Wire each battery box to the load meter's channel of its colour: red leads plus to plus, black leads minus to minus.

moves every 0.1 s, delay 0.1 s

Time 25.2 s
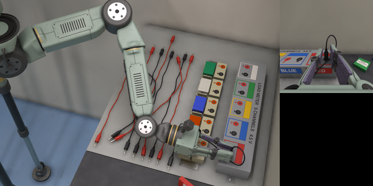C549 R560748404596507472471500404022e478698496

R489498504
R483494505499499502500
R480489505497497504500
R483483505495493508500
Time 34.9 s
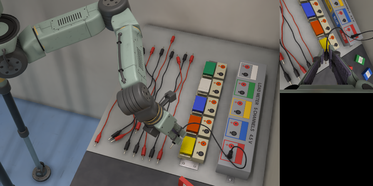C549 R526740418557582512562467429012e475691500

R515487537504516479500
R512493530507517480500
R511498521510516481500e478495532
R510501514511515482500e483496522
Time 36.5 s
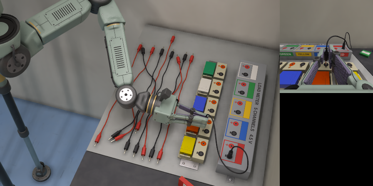C549 R546747431596508472472500404012e461702525

R505505499
hold
hold
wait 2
R501503499
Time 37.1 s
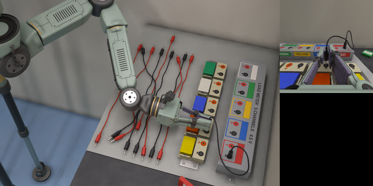C549 R547748431596508472472500404012e461703524

R501505499
R500507499
R500506500
R500505500
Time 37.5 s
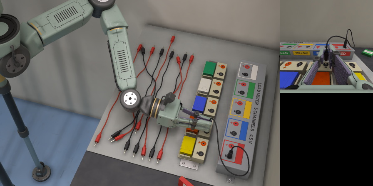C549 R547750430596508472472500404012e462705524

R500504500
R500503500
hold
hold
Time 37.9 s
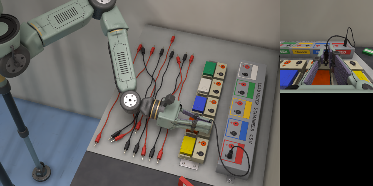C549 R547752430596508472472500404012e462706524

hold
R500507500500500500494
R500512500500501500494
R500514500501501500494
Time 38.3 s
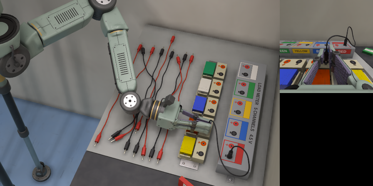C549 R547753431596507471471500404012e462708524

R500515500501500501500
R500519499e504508496
R500520499
R501521499
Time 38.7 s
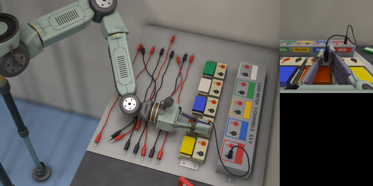C549 R547755431596504472472500404012e463710523

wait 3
R500518499
hold
hold
R500511499
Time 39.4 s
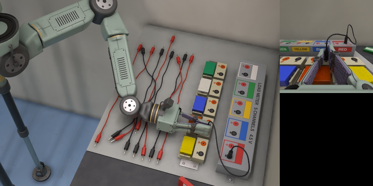C549 R547755431596504472472500404011e463711523

R500505499
R500501499
R500498499
R500497499
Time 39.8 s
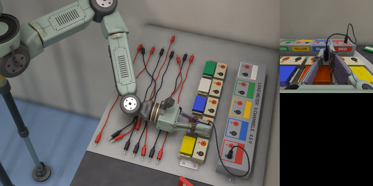C549 R548755431596508472472500404011e462708524

hold
hold
R500497499500500500510
hold
hold
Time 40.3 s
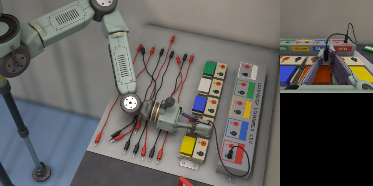C549 R548755431596509472472500404014e462708523

hold
hold
R500501501
R496500502
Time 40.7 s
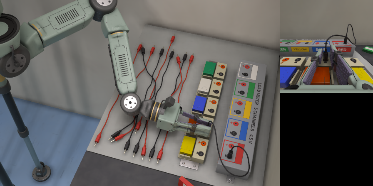C549 R548754430595509472471500404022e462707523

R489499504
R483495505501501500500
R479488507503503500500
R480480508507508501500
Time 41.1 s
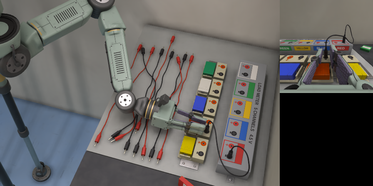C549 R541752432595509470470502405022e459704527

R483473508513514503500
R488472514517518504500
R492475523519519504500e453439515
R495482533519519504500
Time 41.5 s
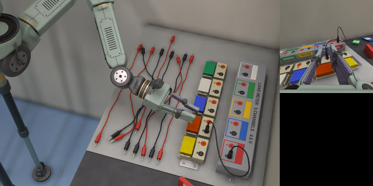C549 R535741439585523452448520417022e444679533

R498490539520518503500
R499494543521517502500
R500497545521516501500
R501499547522515500500
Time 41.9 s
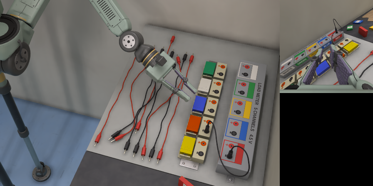C549 R534738456571542443429540442022e426671540

R502500549522515498500
R502500549522515499500
R504500549522515500500e492507506
R507501546522514503500e503503501
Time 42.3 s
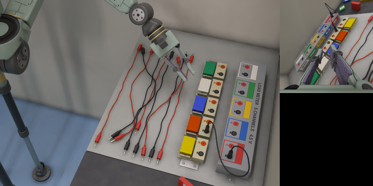C549 R535737478559560445420555474022e419676545

R509503543521513506500e514506498
R510506541522512510500e523508495
R510509536522510513500e531507490
R510513531521508515500e537505485
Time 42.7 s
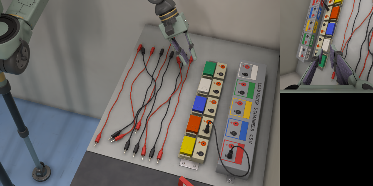C549 R539739496540582458412546506022e427679543

R510516526521506516500e539501480
R509518523521504516500e540502477
R508519521522503516500e541501473
R507520519522502515500
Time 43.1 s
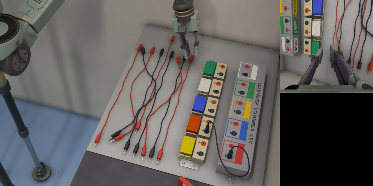C549 R542747507517597483405520522022e443681535

R506519518521502514500
R504515515516501510500
R503510511509501505500
R501506507
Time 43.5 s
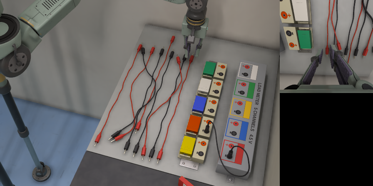C549 R544753514501600505404500527022e454681526

R500503502
hold
hold
hold
hold
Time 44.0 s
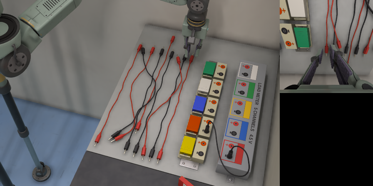C549 R544754515501600505404500527022e454682526

R501511499500501500500
R501521499500502500500
R501524499
R501517499
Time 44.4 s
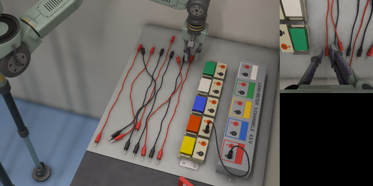C549 R544761515501600505404500529022e455685526

R501510499
R502506499
R503504500
R502504499
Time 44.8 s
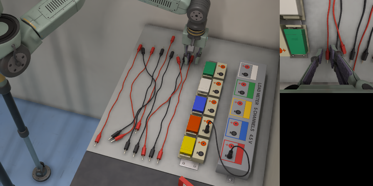C549 R544763514501600505404500529022e456687526

hold
hold
R501502500500500499488
hold
hold
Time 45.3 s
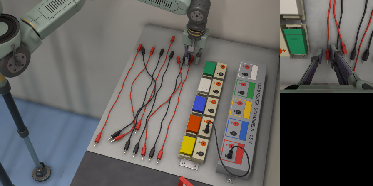C549 R544764514501600505404500529018e456687526

R501502499500500500500
hold
hold
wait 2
R499495495497499499500
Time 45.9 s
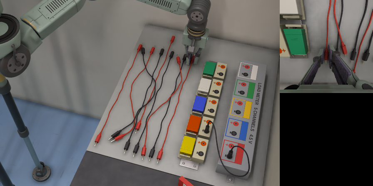C549 R545764514501600506404500528012e456687526

R498488491493498497500
R497479489487495495500
R497475488480492493500
R498474486476491491500
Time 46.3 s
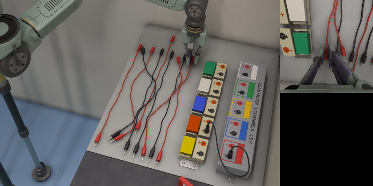C549 R544758510507599492403508523012e450686532

R498475486475491490500
R497476484475491490500
R497478482475491490500e471516523
R498481479475490490500
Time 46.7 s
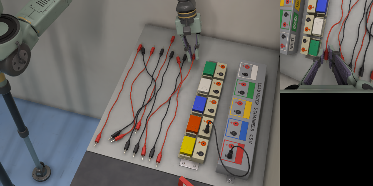C549 R543747504524589460404528503012e437691542

R498484477475490490500
R497487475475490491500
R497489473475490491500
R497491470476489491500
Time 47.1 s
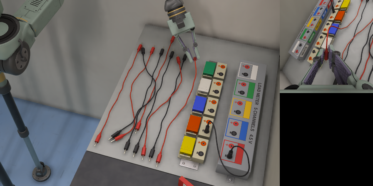C549 R542741494543565438410538477012e425704549

R496491466476488492500
R494490461476488494500
R493490456475488496500
R491490451477488499500
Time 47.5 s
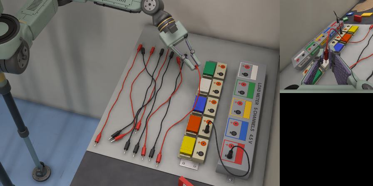C549 R540736478561536429421534449012e417717552

R489490446479489501500
R487490446483491504500
R485492446486493505500
R484493448489494505500e529443484
